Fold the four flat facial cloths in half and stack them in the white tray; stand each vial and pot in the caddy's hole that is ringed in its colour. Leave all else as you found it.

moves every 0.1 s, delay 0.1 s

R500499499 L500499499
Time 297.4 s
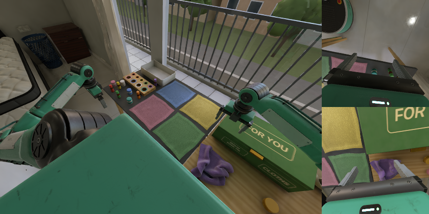C550 R588633331500600500572500431110e628585248 L409636375500600500428500569110e371603292 E544550

R498499498500499500500 L504499498500502500500
R496499498500496500495 L509499497500504500495
R492500497500493500500 L516499496500507500500
R488501497500490500496 L523500496500510500496
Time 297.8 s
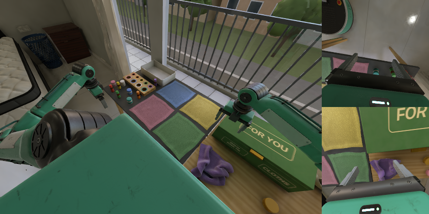C550 R587633331500600499575500434105e627585248 L411636375500600500431500572105e371603293 E544550

R485501496500487500500 L531500495500514500500
R482501496501485500495 L537500494500517500495
R480501495501484500500 L541500494500518500500
R480501495500483500495 L541501494500518499495
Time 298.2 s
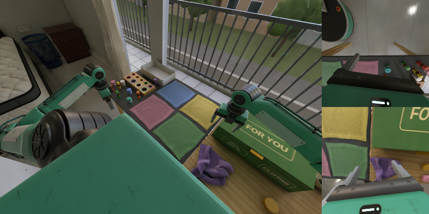C550 R579633330500600500587500450096e626586250 L426637373500600500448500586096e371601298 E544550

R479501496500483500500 L541501494500519499500
R479502496500483500496 L541501493500519499496
R480503495500483500500 L541500493500518499500
R480504495500483500495 L541500493500518500495
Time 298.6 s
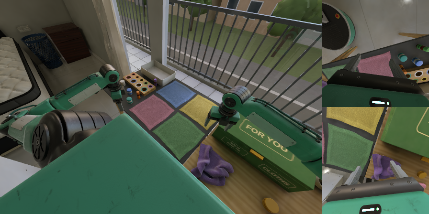C550 R570635329501600500596499474087e624586253 L443638371500600500474500597087e373598309 E544550

R480506495500483500500 L542500494500519500500
R481507496500484500496e494500507 L542500494500518499496
R482509495500484501500e494500507 L542500494500518499500e514469545
R483510495500483501495 L542500493500519499495
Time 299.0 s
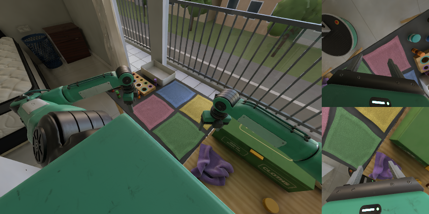C550 R562638327501600500600499498078e621587255 L462638368500600500501500600078e377590326 E544550

R486509496500485500500 L536500494500516499500
R490507497500490500500 L526500495500511499500
R493505497500493500500 L519500496500508499500
R494505498501493500500 L516499497500507499500
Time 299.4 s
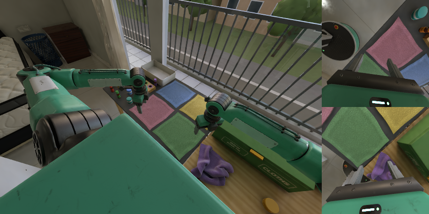C550 R556642326500600500598500518073e619588257 L475639366499600500522500597073e384572344 E544550

R494505498501493500496 L516499497500507499496e531426531
R493508497500491500500 L522500497500510500500e550418536
R492511497500488500500 L530501496500514500500e559436534
R491514497500485500495 L537505494499516499495
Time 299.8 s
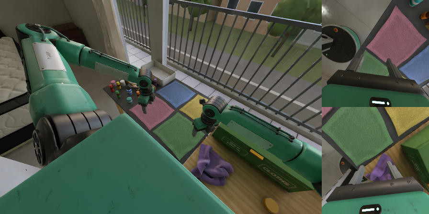C550 R554645326500600500595500530069e618589258 L483639366499600501536500593069e399543358 E544550

R490516498500484500500 L539509494499517499500
R491518497500483500495 L538515493499518499495
R493518497500483500500 L536520494500519499500
R494519497501484500496 L532525495500518499496e562496516
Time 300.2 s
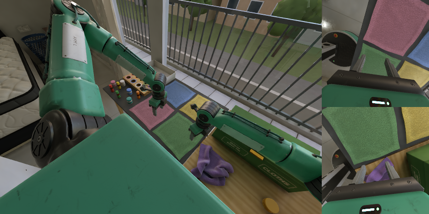C550 R550653325500600500585500553059e615591259 L499645363499600500559501581059e426530369 E544550

R495519498501486500500 L527530495500515499500e564497512
R496518498500490500500 L522531496500511499500e554506509
R497515498 L516529497e539512507
R497512498500499500495 L510524497500501499495e537507503
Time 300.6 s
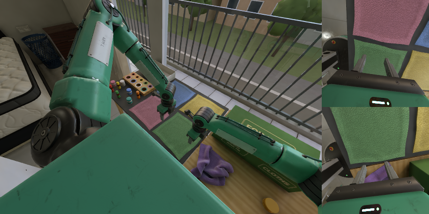C550 R547661325500600500574500567055e613594260 L510658362499600500574501568055e451530375 E544550

R497508498 L506517498e539497499
R499505498 L504510498e533494497
Le517497498
L500500499
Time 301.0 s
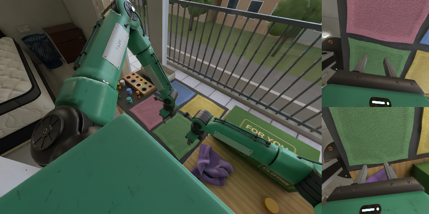C550 R547665324500600500574500567050e611596260 L512665362500600500574500567050e466530375 E544550

hold
hold
R500499499
L500499498
R500498498 L500498497
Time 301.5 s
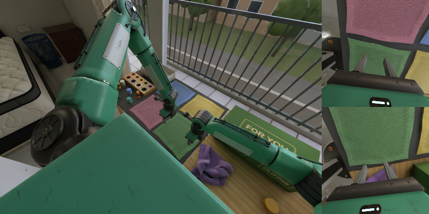C550 R547665324500600500574500567050e612596260 L512665362500600500574500567050e467530374 E544550

R500498498
hold
hold
hold
L498498501
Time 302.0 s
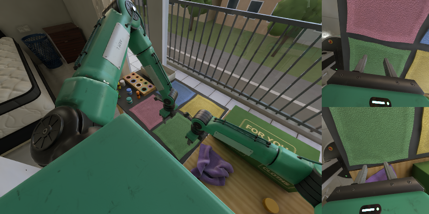C550 R547665324500600500574500567050e612596259 L512664362500600500574500567050e467530374 E544550

L495496504501500500500
L492494508502499499500
L489492512502498499500
L486490516502497499500
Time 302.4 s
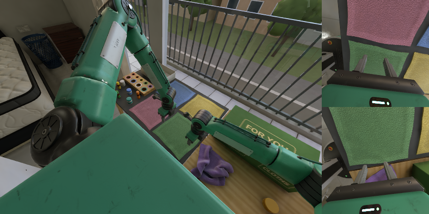C550 R547665324500600500574500567050e612596259 L510663365501600501573499568050e465528374 E544550

L482489518503497499500
L479488519503497499500e477490496
L476487520503496499500
L474486520503496498500
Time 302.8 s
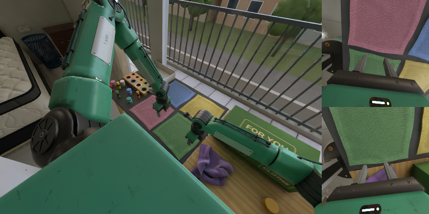C550 R547664324500600500574500567050e612596259 L502658373502600505570495571050e454524373 E544550

L471486519503495498500
L470487516503495497500
L470489513502495496500
L470492509501495496500
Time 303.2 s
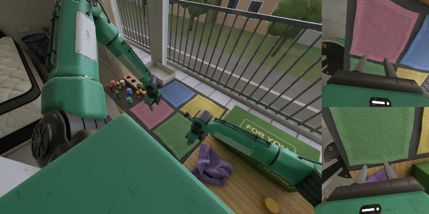C550 R547664324500600500574500567050e612596259 L489653381506599509564489576050e437521369 E544550

L471495505500495496500e456507487
L474498501500496495500e454513486
L478501496499496494500e456518485
L482505492499497493500e457522484
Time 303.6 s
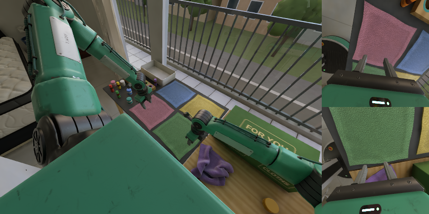C550 R547665324500600500574500567050e612596259 L477652383514599509558485580050e417524363 E544550

L487508489498497493500e460528484
L492510487498498494500e465533485
L496512487498498496500e469537486
L499513488497498498500e472540487
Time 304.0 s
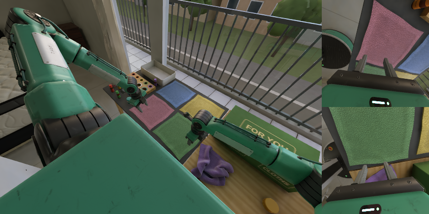C550 R547665324500600500574500567050e612596259 L473656379523597507553482583050e400534356 E544550

L501513489497498500500e478542489
L504513490497499501500e484543491
L507514491497500502500e490544495
Re499499501 L511513491497500503500e496543497
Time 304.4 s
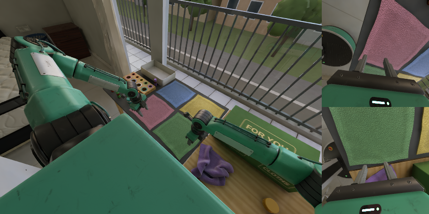C550 R547664324500600500574500567050e612596259 L474662374523597502551486585050e391551351 E544550

L514512490497501503500e500543498
L519510491497502503500e507542502
L521509490498503504500e512538505
L526506491499505503500e516535507
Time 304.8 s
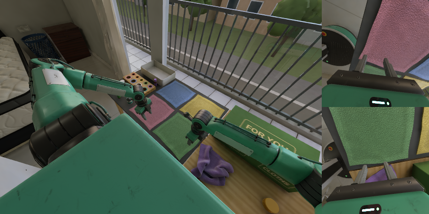C550 R547665324500600500574500567050e612596260 L481668371518598497554492584050e391568351 E544550

L526505491499506503500e519535507
L527502492499506504500e521531509
L527500493500506504500e525526511
L527498494500506503500e525521511
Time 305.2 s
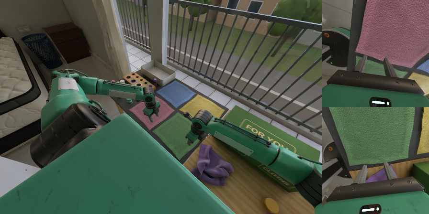C550 R547665324500600500574500567050e612596259 L492670368512599494561497579050e398582354 E544550

L526496494501506503500e525519510
L525494495502506504500e526516511
L523494496502506504500e525513511
L521493498502506503500e523511509
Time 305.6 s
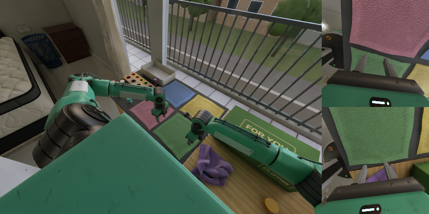C550 R547665324500600500574500567050e612596260 L504669366506600495568499573050e409590359 E544550

L518493498502505503500e521508508
L516493498502504503500e520505508
L514493498502504502500e517504507
L511494498502503501500e514503505
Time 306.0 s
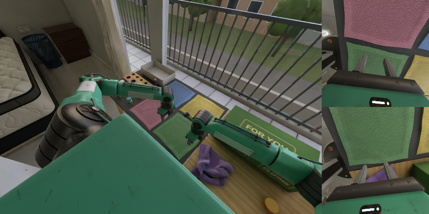C550 R547665324500600500574500567050e612596260 L511666365502600498573500568050e418594362 E544550

L508495498502502501500e511502504
L506496499502502501500
L503497499
hold
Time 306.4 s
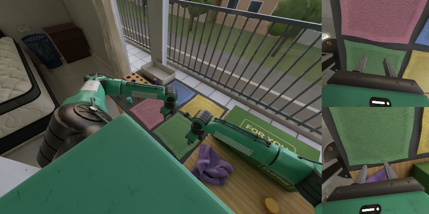C550 R547665324500600500574500567050e612596260 L515665365500600500576500565050e422594364 E544550

L500499499
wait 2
R501503499 L500502498
R502507500 L500507498
R502512501 L500512499
